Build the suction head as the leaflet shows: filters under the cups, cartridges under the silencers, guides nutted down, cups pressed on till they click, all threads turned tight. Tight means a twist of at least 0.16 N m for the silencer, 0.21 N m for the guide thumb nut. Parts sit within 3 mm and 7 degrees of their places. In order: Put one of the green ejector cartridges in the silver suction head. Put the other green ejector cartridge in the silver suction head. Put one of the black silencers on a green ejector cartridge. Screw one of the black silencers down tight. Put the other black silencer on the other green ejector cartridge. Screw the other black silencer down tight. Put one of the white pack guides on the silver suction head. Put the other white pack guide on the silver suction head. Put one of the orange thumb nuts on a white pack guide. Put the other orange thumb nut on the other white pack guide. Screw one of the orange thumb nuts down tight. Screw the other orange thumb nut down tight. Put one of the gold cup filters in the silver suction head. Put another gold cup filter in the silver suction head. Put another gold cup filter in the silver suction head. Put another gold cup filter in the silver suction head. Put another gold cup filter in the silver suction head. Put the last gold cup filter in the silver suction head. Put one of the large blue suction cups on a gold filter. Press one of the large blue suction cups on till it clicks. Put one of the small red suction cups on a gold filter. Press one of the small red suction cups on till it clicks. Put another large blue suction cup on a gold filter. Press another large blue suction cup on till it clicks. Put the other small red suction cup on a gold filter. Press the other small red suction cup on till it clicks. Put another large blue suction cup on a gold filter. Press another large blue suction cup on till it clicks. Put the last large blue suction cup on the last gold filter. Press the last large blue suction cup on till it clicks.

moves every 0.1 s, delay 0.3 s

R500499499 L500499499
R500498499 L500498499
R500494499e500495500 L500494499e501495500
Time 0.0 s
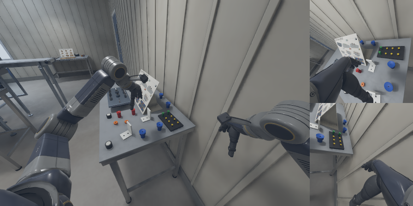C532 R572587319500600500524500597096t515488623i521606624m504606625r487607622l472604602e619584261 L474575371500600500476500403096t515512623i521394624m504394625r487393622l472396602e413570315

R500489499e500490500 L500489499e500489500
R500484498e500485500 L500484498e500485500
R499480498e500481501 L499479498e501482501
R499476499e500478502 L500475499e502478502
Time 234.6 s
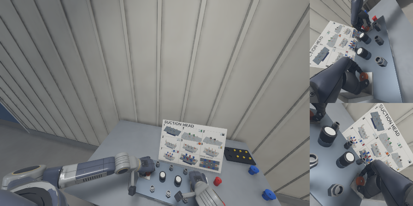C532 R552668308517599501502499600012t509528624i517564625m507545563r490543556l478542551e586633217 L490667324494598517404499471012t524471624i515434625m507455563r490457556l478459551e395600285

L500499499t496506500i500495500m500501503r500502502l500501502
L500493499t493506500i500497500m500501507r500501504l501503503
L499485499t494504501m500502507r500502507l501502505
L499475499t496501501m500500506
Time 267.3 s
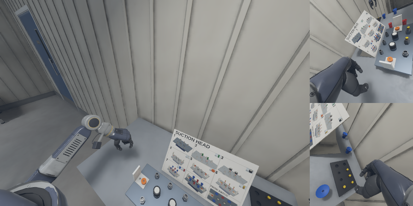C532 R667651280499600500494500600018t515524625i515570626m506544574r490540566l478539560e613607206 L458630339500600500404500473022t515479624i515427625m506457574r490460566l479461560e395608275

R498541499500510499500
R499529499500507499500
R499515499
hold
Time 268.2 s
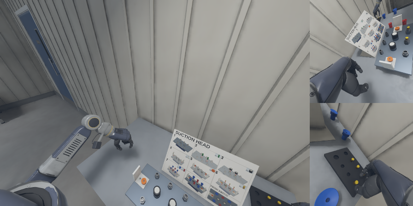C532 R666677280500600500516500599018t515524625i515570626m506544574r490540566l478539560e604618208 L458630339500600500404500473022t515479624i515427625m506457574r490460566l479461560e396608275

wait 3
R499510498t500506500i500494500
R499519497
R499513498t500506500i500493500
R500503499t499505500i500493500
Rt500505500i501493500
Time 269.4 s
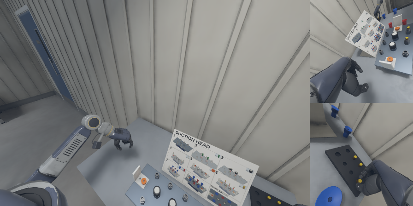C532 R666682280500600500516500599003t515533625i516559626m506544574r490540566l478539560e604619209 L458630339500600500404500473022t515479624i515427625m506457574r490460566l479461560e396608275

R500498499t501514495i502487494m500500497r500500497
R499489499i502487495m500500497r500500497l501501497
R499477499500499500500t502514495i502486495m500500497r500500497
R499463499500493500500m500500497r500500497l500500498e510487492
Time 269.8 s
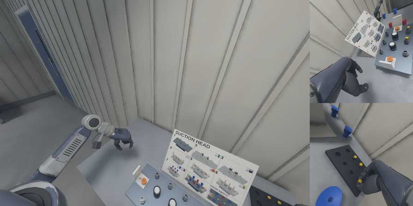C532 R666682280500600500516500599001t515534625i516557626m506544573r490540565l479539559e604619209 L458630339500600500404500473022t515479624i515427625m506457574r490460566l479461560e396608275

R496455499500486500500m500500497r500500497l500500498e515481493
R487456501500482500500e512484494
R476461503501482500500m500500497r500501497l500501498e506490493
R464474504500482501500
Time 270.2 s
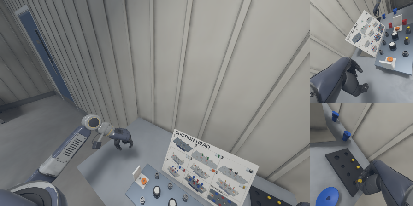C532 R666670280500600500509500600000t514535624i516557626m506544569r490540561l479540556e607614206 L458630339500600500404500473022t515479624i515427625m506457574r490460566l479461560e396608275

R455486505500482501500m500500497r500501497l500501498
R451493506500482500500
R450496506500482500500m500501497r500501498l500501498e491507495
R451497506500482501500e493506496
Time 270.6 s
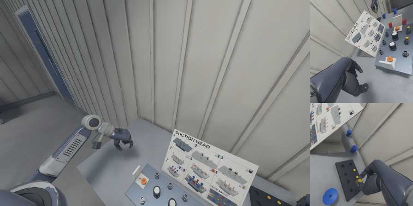C532 R654656281501600500481500598000t515535624i516557626m506544566r490541558l478541553e606614203 L458630339500600500404500473022t515479624i515427625m506457574r490460566l479461560e395608275

R451497506500482501500e493506499
R451497506500482501500e494506500
R452497505500483501500e495505502
R451497505500483501500e496505504
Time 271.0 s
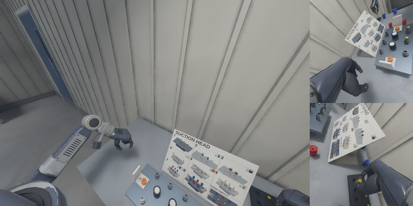C532 R632654284501600500455500589001t515535624i516557626m506545563r490542556l478542551e603617201 L458630339500600500404500473022t515479624i515427625m506457574r490460566l479461560e396608275

R451497506500482500500e498504506
R451497506500482500500e500504508
R452497506500482501500e501504510
R452497505500482501500e503503512
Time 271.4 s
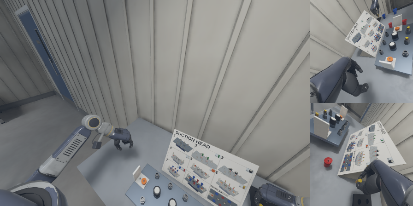C532 R610653287501600500433500574001t515535624i516557626m506545563r490542556l478542551e601619202 L458630339500600500404500473022t515479624i515427625m506457574r490460566l479461560e396608275

R452497506500482500500e504502514
R452497506500483500500e505502518
R451497505500483501500e505502521
R452497505500482501500e506502525
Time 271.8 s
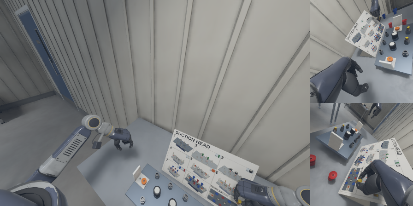C532 R589652290501600500415500553001t515535624i516557626m506545563r490542556l478542551e602620207 L458630339500600500404500473022t515479624i515427625m506457574r490460566l479461560e396608275

R452497505500482500500e506501529
R452497506501483500500e505500533
R452497506501483501500
R452498505500482501500
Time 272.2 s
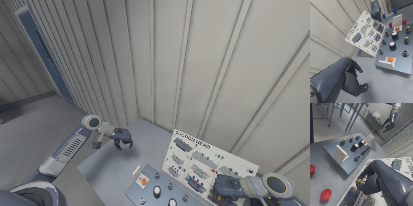C532 R568651292501600500404501528001t515535624i516557626m506545563r490542556l478542551e604621218 L459630339500600500404500473022t515479624i515427625m506457574r490460566l479461560e396608275

R454501505500483500500
R467508504500488500500
R481513501501493501500t503513496r499501500
R492509499501496501500
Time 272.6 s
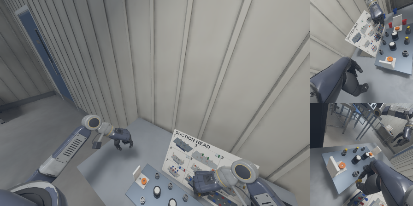C532 R546650295501600500400501501001t515535624i516557626m506545563r490542556l478542551e605621236 L459630339500600500404500473022t515479624i515427625m506457574r490460566l479461560e396608275

hold
R501500499
hold
hold
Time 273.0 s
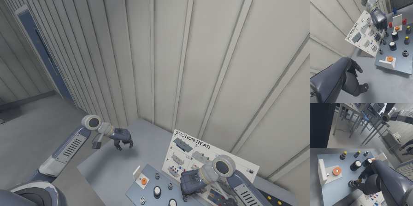C532 R538654296500600500401500490001t515535624i516557626m506545563r490543556l478542551e603621239 L459630339500600500404500473022t515479624i515427625m506457574r490460566l479461560e396608274

hold
hold
R501500499
hold
hold
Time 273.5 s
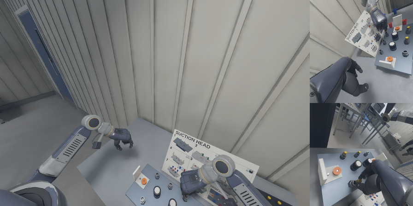C532 R539654296500600501400500490001t515535624i516557626m506545563r489543556l478542551e603622239 L459630339500600500404500473022t515479624i515427625m506457574r490460566l479461560e396608275

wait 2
R500501498
R500502498
R500503498
R501503498
R501503499
R500504499
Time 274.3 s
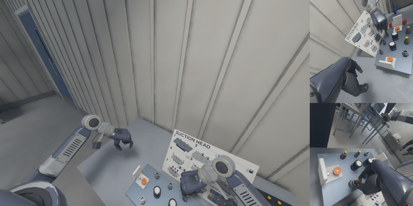C532 R539655296500600501400500490001t515535624i516557626m506545563r489543556l478542551e603622238 L459630339500600500404500473022t515479624i515427625m506457574r490460566l479461560e396608275

R500505499
R500504499
R500504499
R501504499
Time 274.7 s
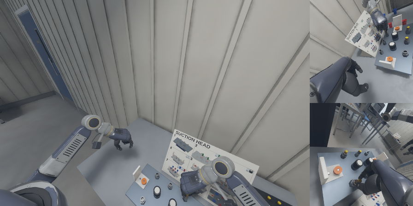C532 R539657296500600501400500490001t515535624i516557626m506545563r489543556l478542551e602622238 L459630339500600500404500473022t515479624i515427625m506457574r490460566l479461560e396608275

R501504499
R500504498
R500504499
R500503499
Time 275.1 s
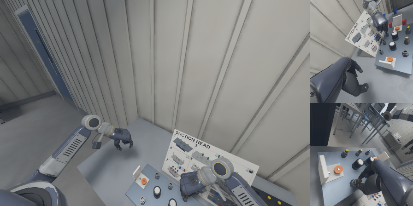C532 R539659296500600501400500490001t515535624i516557626m506545563r489543556l478542551e602623237 L459630339500600500404500473022t515479624i515427625m506457574r490460566l479461560e396608275

hold
hold
Rt502510497i502490497
Rt501503499i501496499
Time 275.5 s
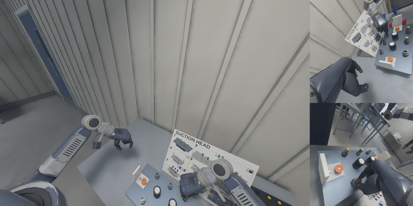C532 R539661296500600501400500490001t515535624i516556626m506545563r489543556l478542551e601623237 L459630339500600500404500473022t515479624i515427625m506457574r490460566l479461560e396608275

Rt500499500i500501500
R500499499500501500500t500498500i499502500
R500488499t500497500i499503500
R500475499500502500500t500496500i499504500e508492507
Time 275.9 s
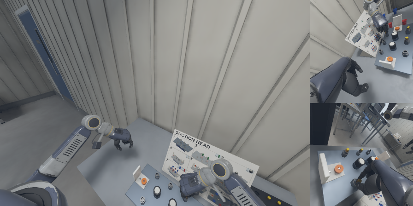C532 R539661296500600501400500490003t515533624i516557626m506545562r489543556l478542551e601623236 L459630339500600500404500473022t515479624i515427625m506457574r490460566l479461560e396608275

R501461499500506500500t500491500i499511500m500499505r500499502l501498502e510490508
R502450498500511500500t500493500m500498507r500498506l500499502e510489509
R504447498500513500500t500496500m500499504r500499504l501498505e511487510
R510450499500513500500m500498504r500500503e513485509
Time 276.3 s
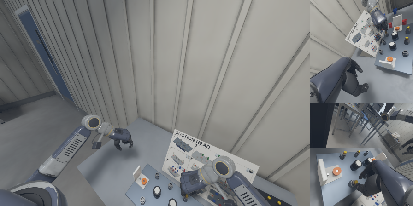C532 R539650296500600500400500495011t515528625i515563626m507545564r490542557l478541552e604621239 L459630339500600500404500473022t515479624i515427625m506457574r490460566l479461560e396608275

R526460500500513500500m500499504r500500502
R541473500500513500500m500499504l500500502
R550486500500513501500r500500502
R554496500500513501500i500499499m500501502r500500502l500500502
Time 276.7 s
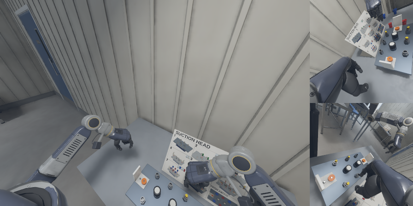C532 R545629296501600501401500515017t515524624i515570626m507542571r490541562l479539556e609615240 L459630339500600500404500473022t515479624i515427625m506457574r490460566l479461560e396608275

R555500500499513500500r500500502e505497473
R554500501499513499500r500500502l501500502e505495477
R554500501500513499500e504495481
R554499501500513500500r500499501e504494484
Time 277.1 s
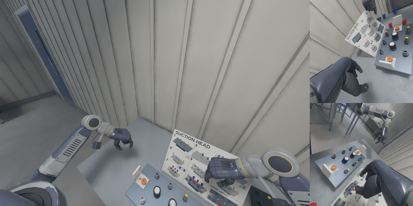C532 R567626297499600501406499535017t515524625i515569625m507543573r490541564l478539558e612614228 L458630339500600500404500473022t515479624i515427625m506457574r490460566l479461560e396608275

R554499501500513500500e505493487
R554500501500513499500e505492490
R554500501500514499500e506491493
R553500501500513499500e506490495
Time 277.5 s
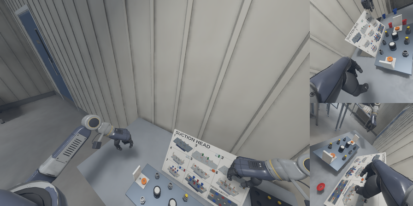C532 R591626298499600501415499553017t515524625i515569625m507543574r490540566l479539560e613612220 L458630339500600500404500473022t515479624i515427625m506457574r490460566l479461560e396608275

R553499501500513499500e507489498
R553499501500513500500e508488500
R553499501500513500500e509487502
R553500501500513499500e509487504
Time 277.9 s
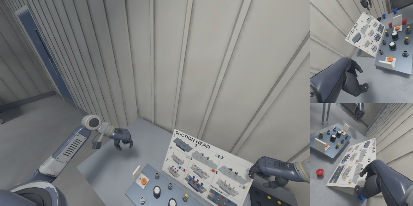C532 R615626299500600500428500569017t515524625i515569625m507543574r490540566l479539560e616608218 L458630339500600500404500473022t515479624i515427625m506457574r490460566l479461560e396609275

R553501501500513499500e509486506
R552504501500513499500e508487507
R544517500500513499500e504494507
R535531500500513499500e498504505
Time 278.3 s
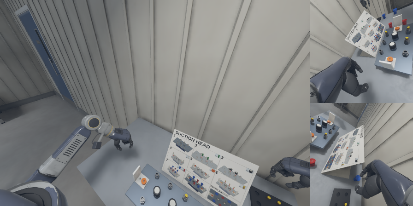C532 R639626300499600500443499582017t515524625i515569625m507543574r490540566l479539560e620601220 L458630339500600500404500473022t515479624i515427625m506457574r490460566l479461560e396608275

R520544500500513499500e491516500
R506551500500514499500e485525496
R500554500500514499500e482527494
R498554500501513499500e481525496
